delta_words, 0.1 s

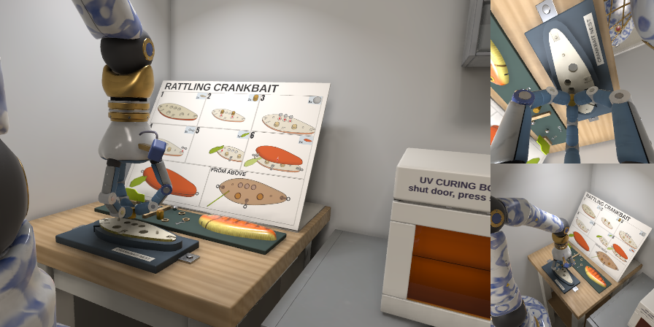R -173 188 549, 0 100 1, -98 0 -18, 8, tips 0 -12 132, 10 6 131, -11 6 132. Camera 229, 1 18 98, 100 -4 0

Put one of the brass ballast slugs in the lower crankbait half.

R left 16 down 1 near 18 tipnear 1 ccw 1 close 8t500504497i495498497m505497496
